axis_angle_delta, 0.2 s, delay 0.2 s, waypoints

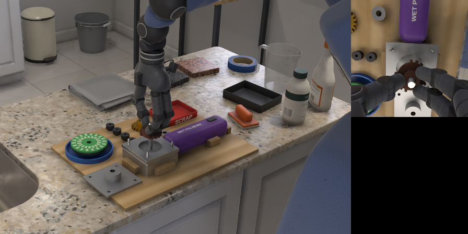R 665 18 1045, 0 1 -100, -100 3 0, 14, tips 0 -19 176, 15 19 178, -15 16 178. Base. Camera -369 880 1784, 65 -60 -47, -66 -75 4

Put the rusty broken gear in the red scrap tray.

position: 1.1 -1.7 5.1; rotation: -0.10 0.23 0.97 0.6; gripper: 0.0; thumb: 0.0 1.4 -0.5; index: 0.0 -1.1 -0.4; middle: 0.0 -0.9 -0.3
base: 0.0 0.0 0.0
